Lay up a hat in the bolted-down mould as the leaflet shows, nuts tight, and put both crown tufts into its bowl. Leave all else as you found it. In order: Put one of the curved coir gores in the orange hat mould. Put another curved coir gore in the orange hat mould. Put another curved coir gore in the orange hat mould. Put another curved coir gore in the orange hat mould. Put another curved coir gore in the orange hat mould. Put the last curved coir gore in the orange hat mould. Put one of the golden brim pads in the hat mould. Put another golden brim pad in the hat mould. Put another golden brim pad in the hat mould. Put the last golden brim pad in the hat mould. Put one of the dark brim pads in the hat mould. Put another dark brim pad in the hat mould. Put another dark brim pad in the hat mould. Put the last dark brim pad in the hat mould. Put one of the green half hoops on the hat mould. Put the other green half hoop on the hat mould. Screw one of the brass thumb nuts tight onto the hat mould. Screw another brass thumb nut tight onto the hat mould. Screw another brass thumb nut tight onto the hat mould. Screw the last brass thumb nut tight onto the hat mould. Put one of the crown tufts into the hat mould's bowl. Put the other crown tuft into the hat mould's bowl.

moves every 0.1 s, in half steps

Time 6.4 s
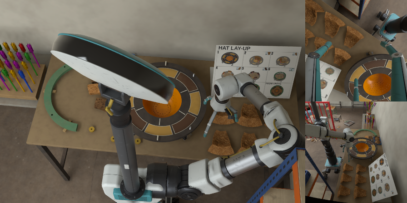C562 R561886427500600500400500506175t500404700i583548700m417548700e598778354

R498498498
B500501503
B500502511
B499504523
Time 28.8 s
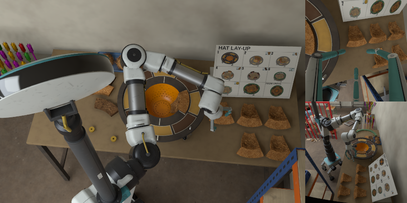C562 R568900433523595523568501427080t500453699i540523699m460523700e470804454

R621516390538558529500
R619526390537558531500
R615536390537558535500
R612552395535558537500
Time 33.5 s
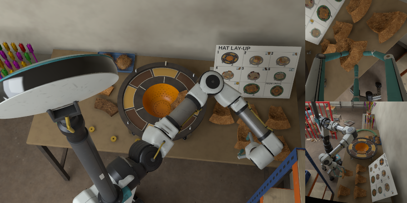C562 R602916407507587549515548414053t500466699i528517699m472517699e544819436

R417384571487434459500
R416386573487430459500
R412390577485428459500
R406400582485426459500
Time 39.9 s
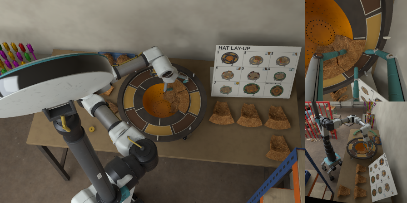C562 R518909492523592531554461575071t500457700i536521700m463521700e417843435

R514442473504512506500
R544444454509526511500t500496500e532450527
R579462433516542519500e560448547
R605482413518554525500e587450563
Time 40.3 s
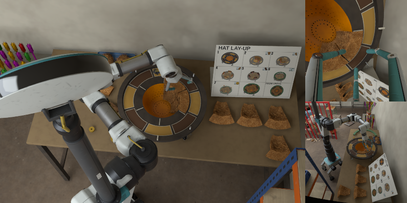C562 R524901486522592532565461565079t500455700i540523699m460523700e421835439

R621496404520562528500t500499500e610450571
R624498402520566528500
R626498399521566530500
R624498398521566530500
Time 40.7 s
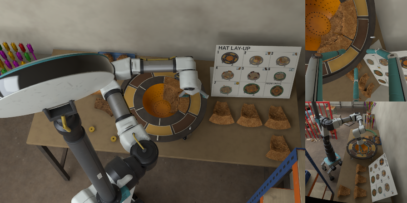C562 R545900471519592536590469531079t500454700i540523699m460523700e442826451

R626500397521566530500
R624500398519564531500
R624498398519564533500
R624498398517564533500
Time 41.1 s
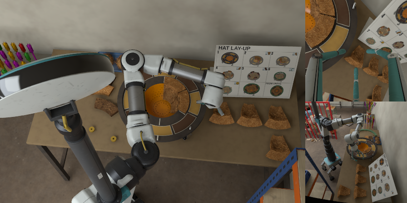C562 R566900454516591539599486492079t500454700i540523699m460523700e473818458

R624500398517566535500
R624502398517564535500
R624506400517564535500
R624510400517564535500
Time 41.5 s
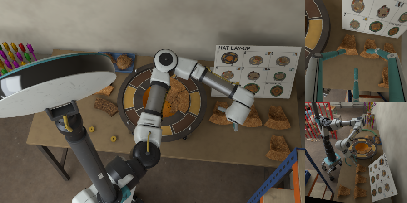C562 R588901438512590543589509455079t500454700i540523699m460523700e506816455

R624516400515566535500
R622524400515566535500
R622530400515564537500
R620538400515564537500
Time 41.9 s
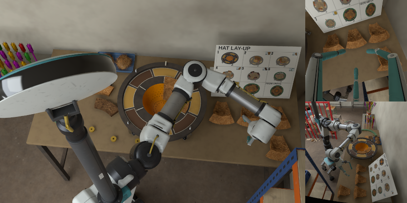C562 R609905422510588546561531427079t500454700i540523699m460523700e534822444

R618546402513564539500
R615552406513564539500
R611556409511562537500
R600552418511556533500
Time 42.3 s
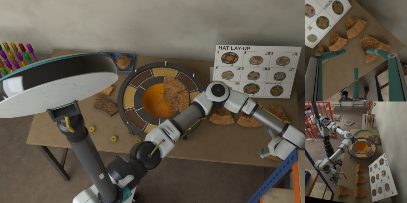C562 R630913406506587549522547414079t500454700i540523699m460523700e556834426

R584544429508548529500
R562532447508536521500
R539520467505524514500
R521510482502514506500
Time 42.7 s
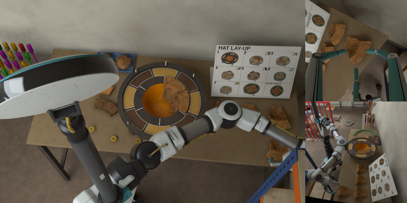C562 R642920396504586552494552415079t500454700i540523699m460523700e566843410

hold
hold
hold
hold
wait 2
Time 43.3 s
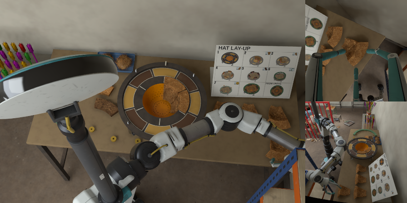C562 R644921395505585552491552415079t500454700i540523699m460523700e567843409

hold
R494496502
hold
hold
hold
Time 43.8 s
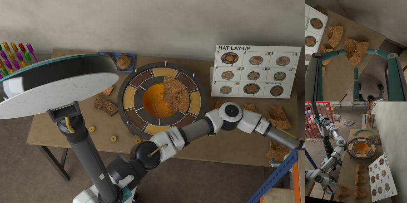C562 R643921396505585552491552415079t500454700i540523699m460523700e566843409

R498514500
R498530500
R498546504
R499550508
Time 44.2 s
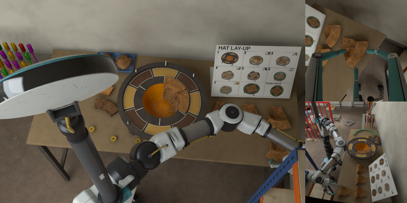C562 R643927396505585552491552415079t500454700i540523699m460523700e567844409

R499546508
R499536508
R498530506
R498524504t500503500i498499500m503499500
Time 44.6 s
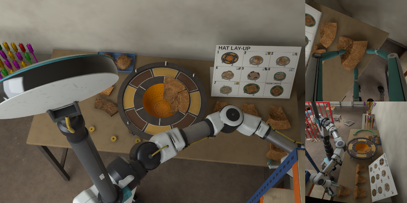C562 R644933398505585552491552415079t500454700i540523699m460523700e567846408

R496518502t500508500i493496500m507496500
R496510500t500512500i490494500m510494500
Rt500512500i489495500m511495500
Rt500500499i489495500m511495500
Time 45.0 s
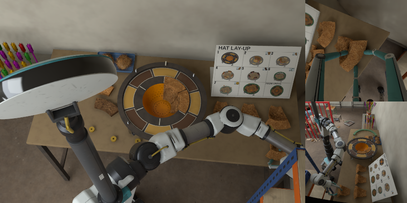C562 R643935398505585552491552415060t500462700i532517700m469517700e567847407

Rt500503499i497500500m502500500
Rt500507499i496498499m503498499
Rt500509499i498500499m501499499
Rt500507499i498498499
Rm502498499
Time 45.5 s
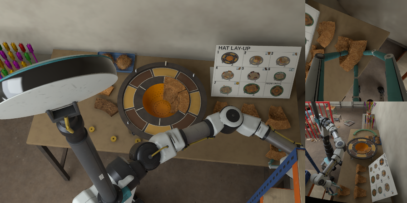C562 R644935398505585552491552415057t500463699i529516699m471516699e567847407

hold
R498488500
R498466502498500500500i496499500m504499500
R489442507498494498500
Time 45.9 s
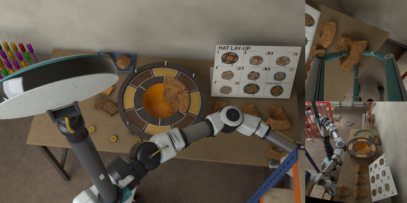C562 R644933398505586551491552415054t500465699i528517699m472517699e567846408

R471430516497484492500t500505500i495497500m504497500
R446426532497468484500i496497499
R416428551494450474500
R393428567493436466500
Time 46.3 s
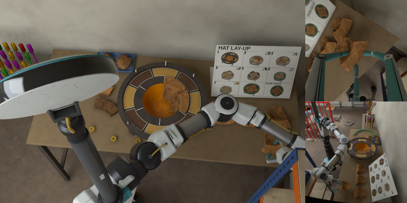C562 R634921404504586550514549414052t500466699i527517699m473517699e562840417

R378428574493426464500
R374428577493422464500
R372430577493420464500
R372430577495420464500
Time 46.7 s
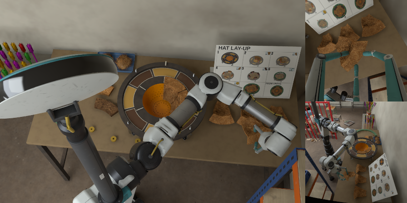C562 R613909416502588548560538429052t500466699i527517699m473516699e546827435

R372430577495420464500
R372430577495418464500
R372430577495418466500t500506499i496496499m505496499
R374430575495418466500
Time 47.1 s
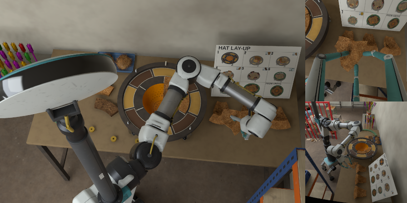C562 R591898430499589546592519465051t500466699i526517699m474516699e524816448

R374430575497420468500
R374430575499418468500e358448532
R374430575499418468500e353446520
R376430574499418468500
